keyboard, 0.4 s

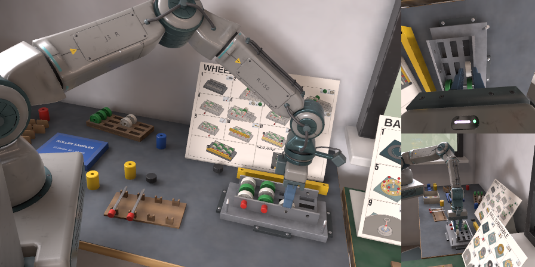R 257 582 719, 0 100 0, -25 0 -97, 20. Base. Camera 648, 3 50 87, 100 -7 0

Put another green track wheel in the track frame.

> a45 r17 w33 e1
